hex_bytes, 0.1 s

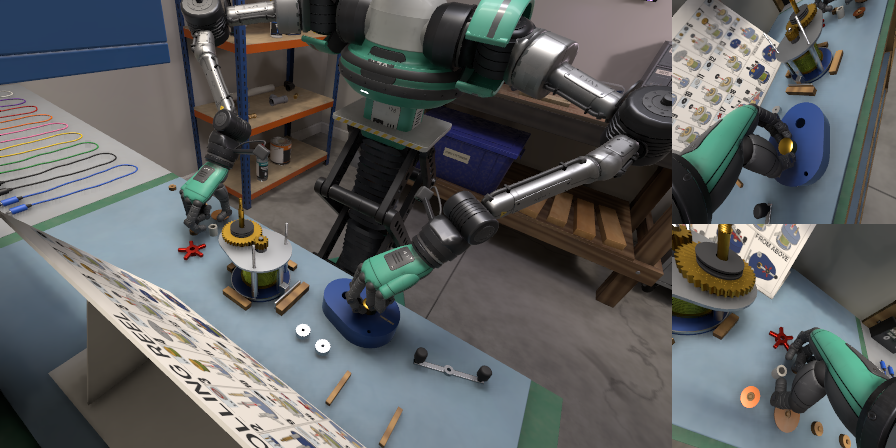R -213 490 589, 9 99 -7, -57 -1 -82, 18, tips 17 24 106, 17 70 107, 6 43 75, -9 41 66, -21 39 60. L 120 460 388, -2 100 0, 97 2 23, 20, tips 15 -30 124, 23 -65 125, 6 -65 125, -10 -43 56, -22 -42 51. Base. Camera 525, 8 60 79, 99 -12 0

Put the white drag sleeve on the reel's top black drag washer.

80280083A800800800D1C800800800800800800800800800800800800800800800800800800800800800F1A7F780F801800800800800800800800800800800800800800800800
